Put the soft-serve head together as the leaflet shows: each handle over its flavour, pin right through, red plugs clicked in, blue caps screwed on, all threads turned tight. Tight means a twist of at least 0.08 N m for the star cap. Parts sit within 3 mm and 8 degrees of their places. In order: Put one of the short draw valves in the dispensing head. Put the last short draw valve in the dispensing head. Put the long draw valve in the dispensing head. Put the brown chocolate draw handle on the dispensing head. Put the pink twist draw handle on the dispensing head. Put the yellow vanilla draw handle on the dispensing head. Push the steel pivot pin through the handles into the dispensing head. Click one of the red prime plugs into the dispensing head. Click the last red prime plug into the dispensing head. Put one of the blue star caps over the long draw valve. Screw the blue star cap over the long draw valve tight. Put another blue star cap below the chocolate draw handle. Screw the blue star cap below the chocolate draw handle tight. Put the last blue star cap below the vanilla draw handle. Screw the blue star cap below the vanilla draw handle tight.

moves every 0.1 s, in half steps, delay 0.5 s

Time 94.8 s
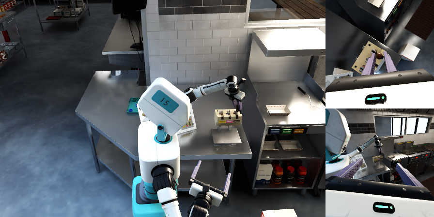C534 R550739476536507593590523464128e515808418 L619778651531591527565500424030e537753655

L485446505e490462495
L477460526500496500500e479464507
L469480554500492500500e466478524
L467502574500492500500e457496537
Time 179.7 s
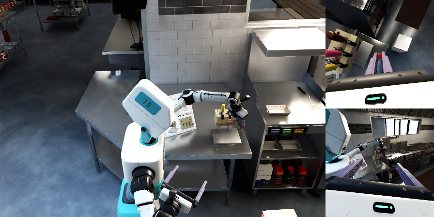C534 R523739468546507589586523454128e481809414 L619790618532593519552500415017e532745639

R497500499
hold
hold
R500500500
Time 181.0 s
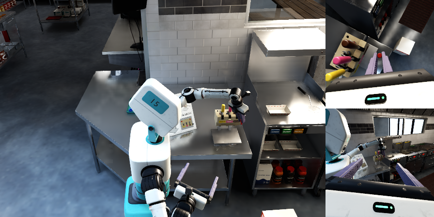C534 R536739473540507591589523459128e498809416 L621787628531593522557500418017e534744643

L461410540500508500500e474464504
L464418552501508502500e475470502
L471430566501508502500e479474501
L487462582502508499500e485488507
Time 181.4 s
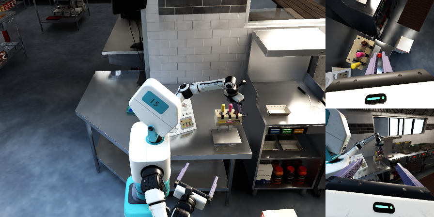C534 R536739473540507591589523459128e498809416 L613769633532593520553500415017e529739646

L505496593502506499500e491504511
L524534587502506499500
L538562572502508499500
L546580550502508499500
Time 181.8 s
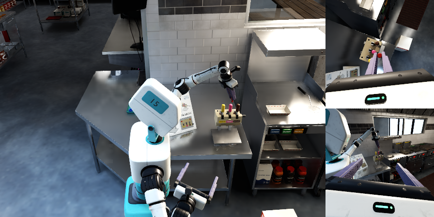C534 R535739473540507591589523459128e498808416 L605750643533593517548500412017e523731647

L549586534500506500500
L550590526500506500500
L551590519501508497500
L545584517501506497500
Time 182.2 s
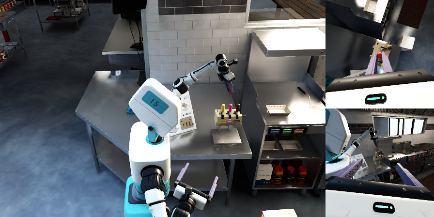C534 R535739473540507591589522459128e498808416 L606752661534593516542500409017e522731649

L536574513499504498500
L523558505e505520503
L509542501
L501520502
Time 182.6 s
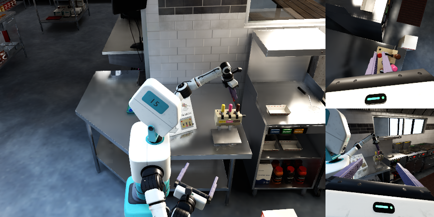C534 R536739473540507591589523459128e498809416 L617771669534593514537500407017e527740650

L498506501500500500500
hold
hold
L500508500502500499500
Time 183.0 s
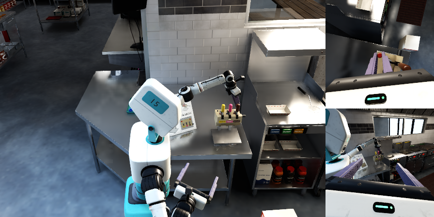C534 R536739473540507591588523459128e498809416 L624785671535593513535500406017e530747650

L499516498
L498518501
L500518500499500498500
L500520500
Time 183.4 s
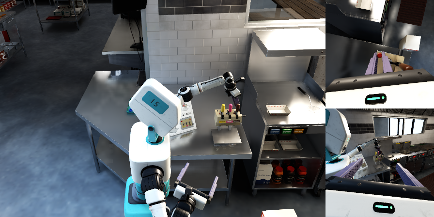C534 R536739473540507591589523459128e498809416 L624788672535593513535500406017e529748652

L500522500
L500522500
L500522500
L500524500
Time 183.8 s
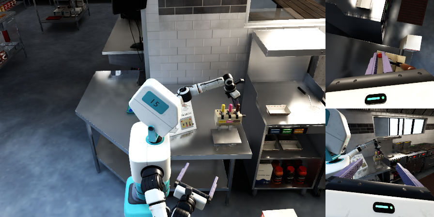C534 R536739473540507591589523459128e498809416 L623791672535592514535501406017e528749653

L500532500
hold
hold
L500522500
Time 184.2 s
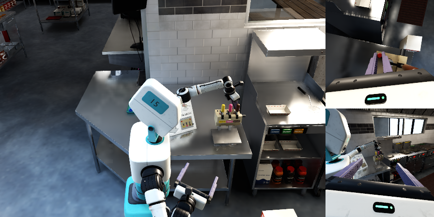C534 R535739472540507591589523459128e498809416 L624795671537592514535501406017e526752655

L500512500
L499502498
L499494498
L499492498
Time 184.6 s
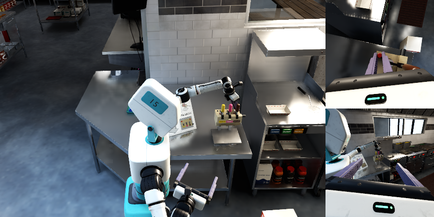C534 R535739472540507591589522459128e498809416 L624795672539591515535500406017e525753656

hold
hold
L499498498500500500500
hold
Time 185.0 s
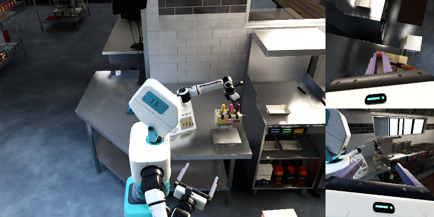C534 R536739473540507591589523459128e498809416 L624795672536592514535500406017e526752655

hold
hold
L500500500
hold
hold
hold
L500500500500500500511
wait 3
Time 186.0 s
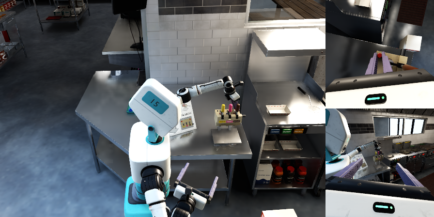C534 R535739473540507591589523459128e498808416 L624795672536592514535500406017e527752655

L498496501
L495476497
L492460496
L492456496503500501500
L493466498
L496482499500500500500
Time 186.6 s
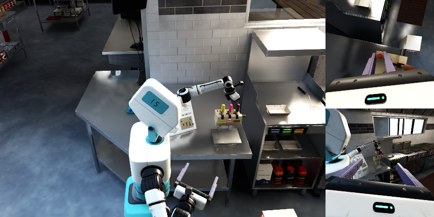C534 R536739473540507591589523459128e498809416 L624795671536592513535500406028e527752655

L498496501
hold
hold
B500500501
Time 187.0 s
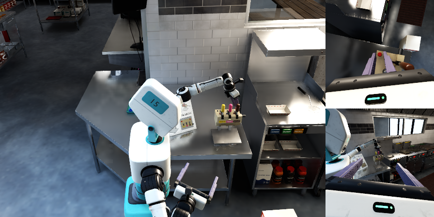C534 R535739473540507591589523459128e498809416 L622788671536592514535501406028e527749654

L500500500 B501500506
B503500515
B506500526
L499502504 B508500537
B510500546
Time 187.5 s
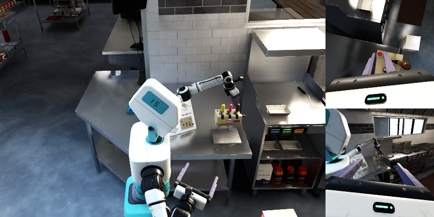C534 R536739473540507591589523459128e498809416 L622786671536592514535501406028e527748654

R501500502 L499500503 B511501554
R501500502 B512501560
B514501566
R501500502 L498500501 B515501572
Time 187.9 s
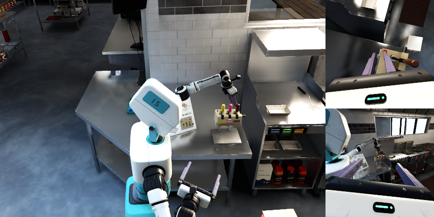C534 R540739476536507593590522463128e505809417 L617785678535592516539501408028e523748656

B516501576
B516501577
B516501577
L500500500 B516501577
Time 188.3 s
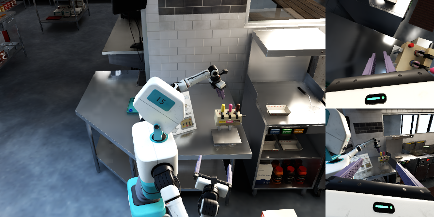C534 R552739487523507597594523476128e529809426 L600785698533592521551501414028e508748665

B515501575
B515501571
B514501565
B512501559
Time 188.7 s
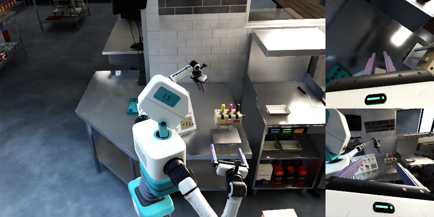C534 R568739510500507600597523498128e560809445 L568785726528592527569501428028e484748673

B511501552
B509500544
L502500499 B507500535
R501500496 B505500525
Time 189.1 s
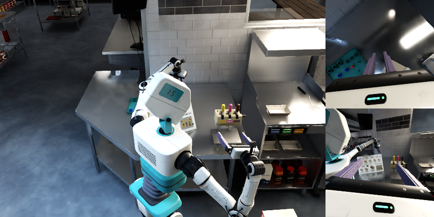C534 R580739539474507596595523524128e586809471 L523786748520592534586501448028e460748675

L502500499 B503500514
L504500499
hold
hold
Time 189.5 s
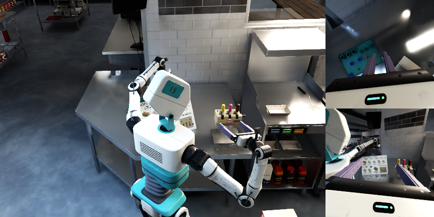C534 R583739559459507591589523539128e600809493 L493786755514592536593501463028e442748673

hold
hold
L492518502
L483538506502502499503
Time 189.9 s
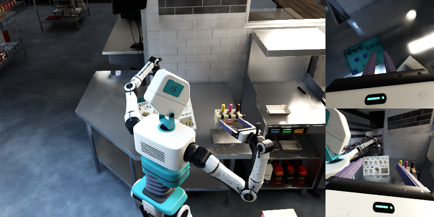C534 R584739565454507589587523543128e604809499 L484786757512592537595501468028e437748672

L471562509503504497500
L464578512505504496505
L458588512505504496500
L458592512505504496500
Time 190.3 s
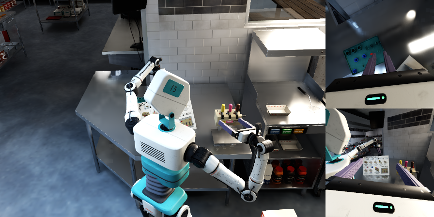C534 R584739564455507589587523543128e604809499 L484786756512592537595501467028e438748672

L458592512505506496500e450536489
L459592511506506498500e458528488
L464584512504504499500
L473572513503502497500
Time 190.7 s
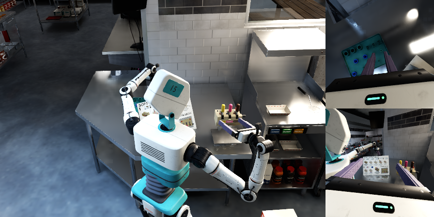C534 R584739564454507589587523543128e604809499 L479798758514591539594501466033e428755672

L486554515
L496540514
L504520507
hold
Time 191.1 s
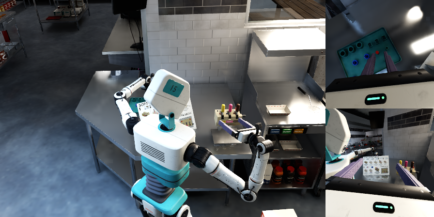C534 R584739564454507589587522543128e604809499 L468821761517589542592501462033e417764669

L500500500
hold
L501502502
L502510506
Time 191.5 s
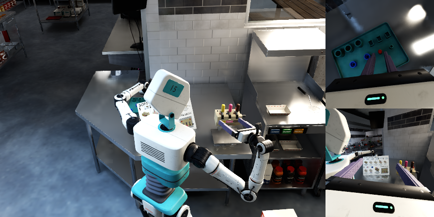C534 R584739564455507589587523543128e604809499 L466833764519588543592500461033e416769669

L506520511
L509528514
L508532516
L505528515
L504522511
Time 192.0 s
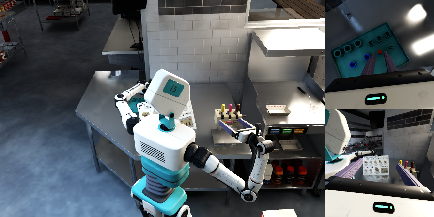C534 R584739564455507589587523543128e604809499 L466833764518588543592500461033e417769669

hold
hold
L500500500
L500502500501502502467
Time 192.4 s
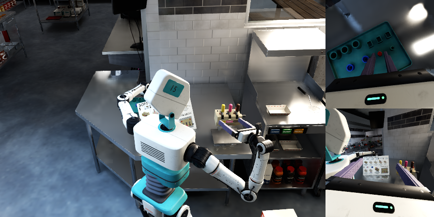C534 R584739564455507589587523543128e604809499 L467838766518588543592500461033e421771671

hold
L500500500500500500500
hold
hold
